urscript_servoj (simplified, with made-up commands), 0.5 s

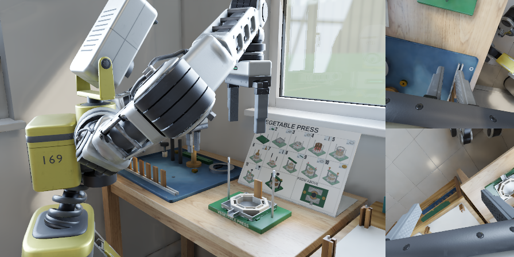R joints 147 62 -108 104 -55 115 -134, 330 -301 404, 0 0 -100, 0 100 0, 110. L joints 97 60 -88 119 -84 95 -6, 380 230 193, 1 0 -100, -92 -40 -1, 22. Torso joints 348. Base. Camera 42 -881 535, 28 93 -22, 96 -29 -2
right: servoj([2.5691, 1.0755, -1.8856, 1.8210, -0.9592, 2.0036, -2.3336])
right: rq_move(0)
left: servoj([1.6940, 1.0418, -1.5374, 2.0821, -1.4592, 1.6529, -0.1133])
left: rq_move(204)
set_torso([0.348])
set_base([0.000, 0.000, 0.0000])

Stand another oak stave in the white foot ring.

right: servoj([2.5694, 1.0753, -1.8856, 1.8216, -0.9600, 2.0037, -2.3333])
left: servoj([1.5985, 1.4776, -1.5640, 2.3464, -1.5486, 1.5902, -0.2990])
set_base([0.000, 0.000, -0.0005])
